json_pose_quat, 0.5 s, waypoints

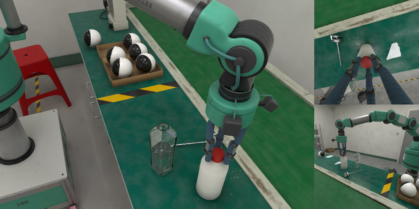R 788 674 168, 0 0 -100, 88 47 -1, 36. Camera 1111 380 689, -70 28 -66, 36 93 1
{"arm": {"position": [0.788, 0.674, 0.168], "rotation": [0.001, -0.514, -0.858, 0.003], "gripper": 0.036}}

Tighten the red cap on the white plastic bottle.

{"arm": {"position": [0.787, 0.672, 0.158], "rotation": [0.001, -0.538, -0.843, 0.002], "gripper": 0.000}}
